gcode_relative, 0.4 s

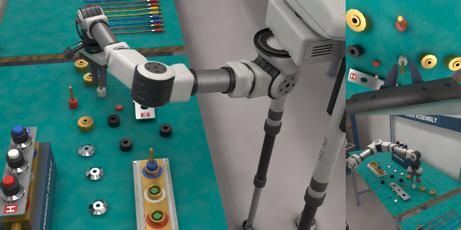R 687 -280 60, 0 0 -100, 53 -85 0, 30. Base. Camera 747 893 959, -18 -72 -67, -97 25 0

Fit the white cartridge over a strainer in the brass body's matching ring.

G91 G1 X-0.1 Y0.0 Z-0.1 A0.0 B0.0 C0.0 S0.0
